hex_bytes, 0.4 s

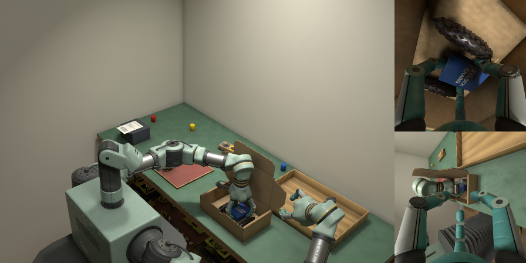R 343 975 1101, -21 58 79, -11 79 -60, 44, tips 0 -31 147, 26 15 147, -26 15 147. L 193 1196 1320, 0 100 0, -17 0 99, 62, tips 0 39 146, 31 -19 146, -35 -21 146. Base. Camera 2016, 1 52 85, 100 -2 0

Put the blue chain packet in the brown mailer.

800800800800800800AF980080080080080080080080080080080080080080080082580091B84391575E85D6C572C86F800800800
